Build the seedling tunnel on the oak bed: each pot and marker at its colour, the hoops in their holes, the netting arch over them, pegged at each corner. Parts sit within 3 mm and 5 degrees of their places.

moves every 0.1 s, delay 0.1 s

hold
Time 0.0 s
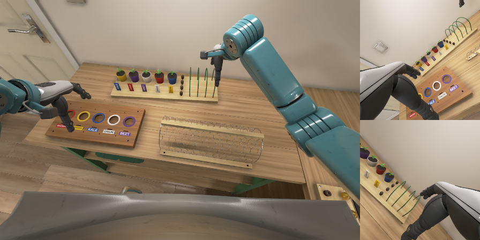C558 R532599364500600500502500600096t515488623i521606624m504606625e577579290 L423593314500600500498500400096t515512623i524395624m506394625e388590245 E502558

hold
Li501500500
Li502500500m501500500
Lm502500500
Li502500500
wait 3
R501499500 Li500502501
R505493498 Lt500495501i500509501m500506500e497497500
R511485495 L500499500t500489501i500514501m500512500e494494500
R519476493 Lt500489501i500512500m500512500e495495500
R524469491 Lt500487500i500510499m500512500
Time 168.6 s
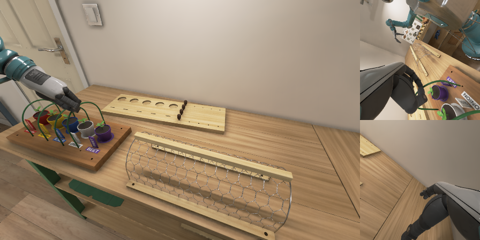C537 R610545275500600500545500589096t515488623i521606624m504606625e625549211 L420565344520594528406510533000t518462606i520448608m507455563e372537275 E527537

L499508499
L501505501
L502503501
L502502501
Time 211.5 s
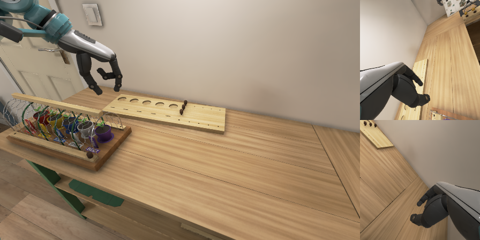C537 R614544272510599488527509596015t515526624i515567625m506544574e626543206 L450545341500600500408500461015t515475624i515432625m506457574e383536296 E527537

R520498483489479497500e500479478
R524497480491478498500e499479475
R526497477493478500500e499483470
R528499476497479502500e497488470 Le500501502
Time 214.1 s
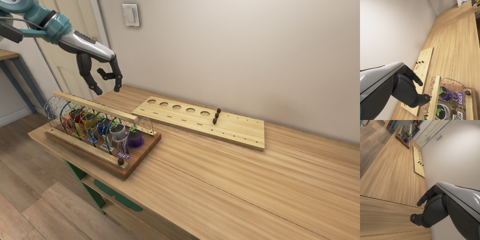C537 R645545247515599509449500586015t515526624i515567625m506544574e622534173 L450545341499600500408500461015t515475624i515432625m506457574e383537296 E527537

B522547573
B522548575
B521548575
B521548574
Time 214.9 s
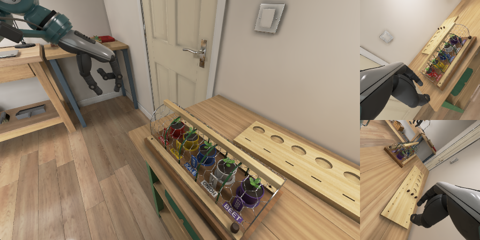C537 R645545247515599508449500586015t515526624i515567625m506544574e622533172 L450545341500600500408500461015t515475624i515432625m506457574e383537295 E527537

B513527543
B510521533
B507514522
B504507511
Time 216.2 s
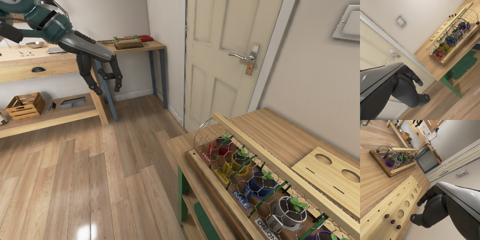C537 R645545247515598509449500586015t515526624i515567625m506544574e622534173 L450545341500600500408500461015t515475624i515432625m506457574e383537295 E527537

E433518
E401526
E381532
E375533
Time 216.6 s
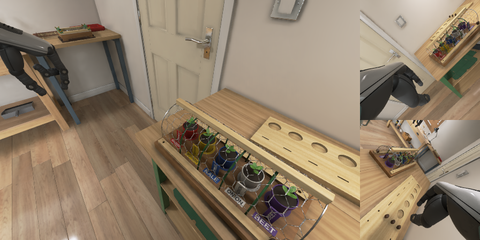C542 R632543291512598513425500567015t515526624i515567625m506544574e633532213 L418543322500600500424500435015t515475624i515432625m506457574e368535258 E510542

E386530
E413523
E448514
hold
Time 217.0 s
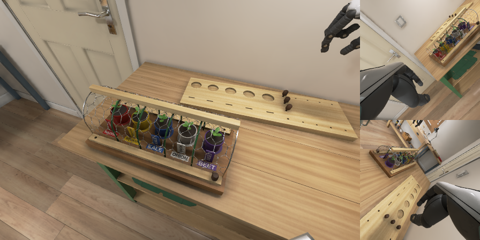C549 R589541346505598517403500525015t515526624i515567625m506544574e625529277 L384541277500600500462500408015t515475624i515432625m506457574e368532197 E483549

hold
hold
hold
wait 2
R500509500
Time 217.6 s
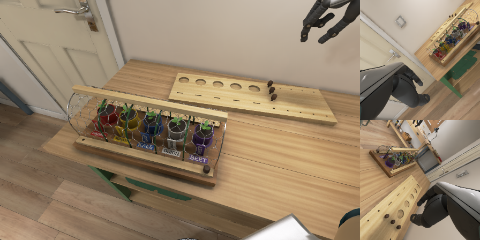C550 R583540351504598517402500520015t515526624i515567625m506544574e622529284 L381540271500600500467500406015t515475624i515432625m506457574e370532190 E480550

R499520500
R498533500
R498543501
R498550501
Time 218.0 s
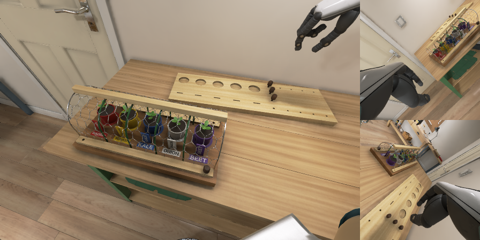C550 R582548351504598517402500520015t515526624i515567625m506544574e624532281 L381540271500600500467500406015t515475624i515432625m506457574e370532190 E480550

R498551500
R498549500500499500500
R498545500
R498534500
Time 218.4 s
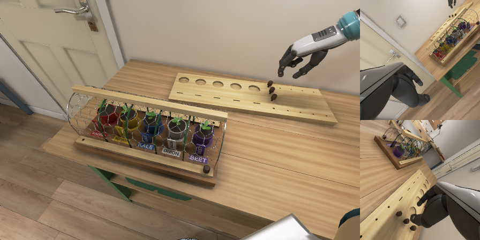C550 R581570351504599517402501520015t515526624i515567625m506544574e626537277 L381540271500600500467500406015t515475624i515432625m506457574e370532190 E480550

R499522500
R499510500
hold
R500500500
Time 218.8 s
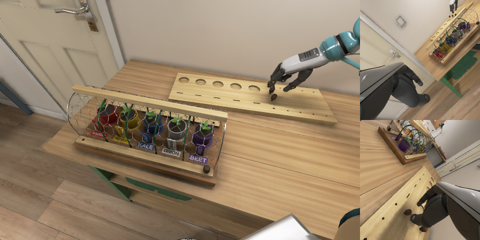C550 R581580351504599517402500520015t515526624i515567625m506544574e627539275 L381540271500600500467500406015t515475624i515432625m506457574e370532190 E480550

hold
hold
R500505500
R501511500
R501515500
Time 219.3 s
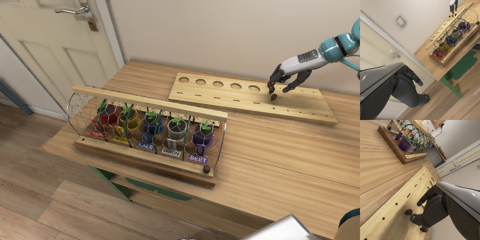C550 R581582351504598517402500520015t515526624i515567625m506544574e627539275 L381540271500600500467500406015t515475624i515432625m506457574e370532190 E480550

R501515500
R500514500
R500511500
R500506500
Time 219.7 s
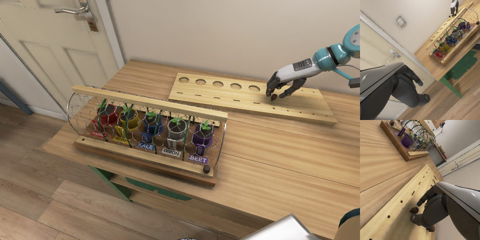C550 R581588351504599517402500520015t515526624i515567625m506544574e627539275 L381540271500600500467500406015t515475624i515432625m506457574e370532190 E480550

hold
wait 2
Rt500505500i500495500
hold
Rt500505500i500495500
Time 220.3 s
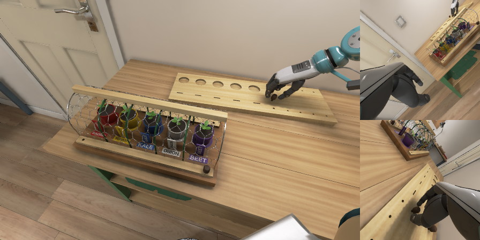C550 R581589351504598517402500520014t515527624i515567625m506544574e627539275 L381540271500600500467500406015t515475624i515432625m506457574e370532190 E480550

Rt500504500i500495500
Rt500504500i500495500
Rt500504500i500495500
Rt500501499i500498499
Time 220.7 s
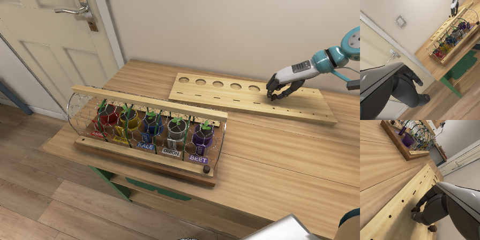C550 R581589351504598517402500520005t515532624i515561626m506544574e627539275 L381540271500600500467500406015t515475624i515432625m506457574e370532190 E480550

Rt500505498i501494498m500500499
Rt501508497i502492497m500500497
Ri501493498
Ri501493498m500500497
